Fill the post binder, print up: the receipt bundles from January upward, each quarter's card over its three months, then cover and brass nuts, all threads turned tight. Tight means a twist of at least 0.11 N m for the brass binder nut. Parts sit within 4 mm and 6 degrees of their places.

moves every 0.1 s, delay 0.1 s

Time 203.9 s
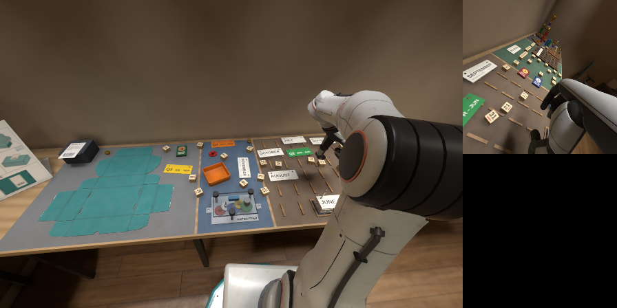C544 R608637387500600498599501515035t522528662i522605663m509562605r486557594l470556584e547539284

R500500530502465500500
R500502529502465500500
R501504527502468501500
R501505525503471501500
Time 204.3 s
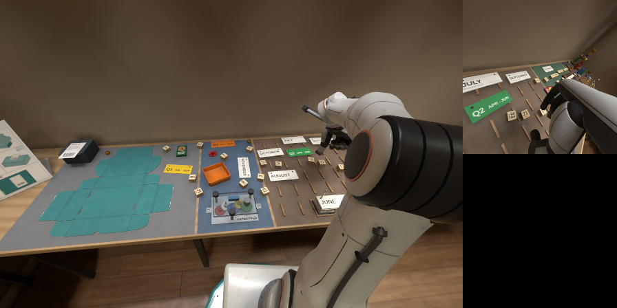C544 R608638400500600497579502562035t522528662i522605663m509562605r486557594l470556584e550540285

R501505522503474500500
R501507520503477500500
R502507519502478501500
R502508518502478501500
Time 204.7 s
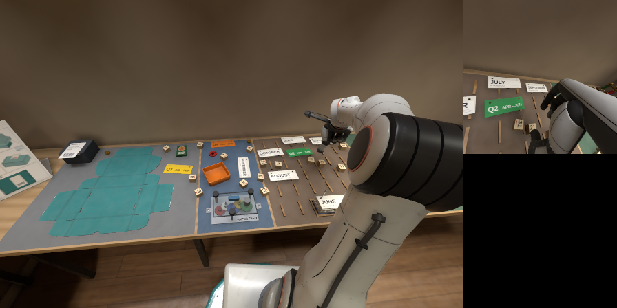C544 R609641409500600498550501586035t522528662i522605663m509562605r486557594l470556584e554542290

R501508518502478501500
R501510518502479501500
R501510519502479501500
R501511521502476501500
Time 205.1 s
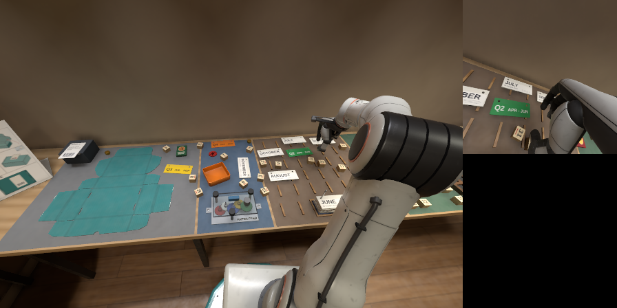C544 R609645417501600499519501598035t522528662i522605663m509562605r486557594l470556584e561547298

R501511521501475501500
R501510518501479501500
R500507514502484501500
R500504507502491501500
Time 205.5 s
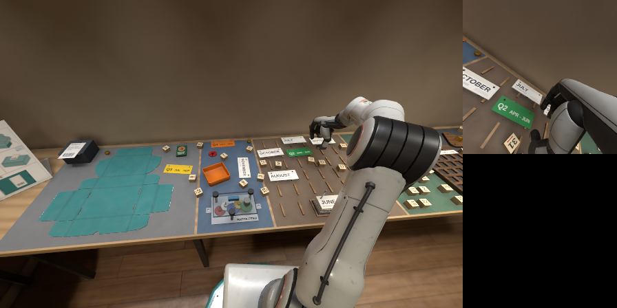C544 R609650426501600499486501599035t522528662i522605663m509562605r486557594l470556584e568555308

hold
hold
hold
hold
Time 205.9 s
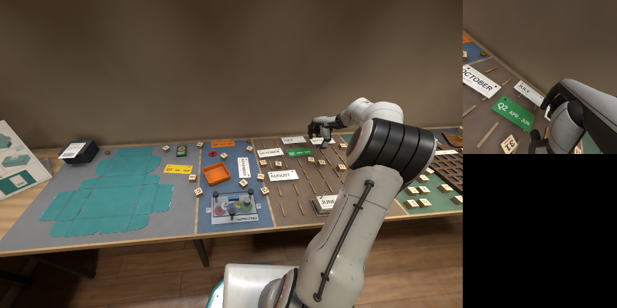C544 R609650426500600500484500599035t522528662i522605663m509562605r486557594l470556584e569556308

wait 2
R490503500
R478507500
R466512501
R460515501499501500500
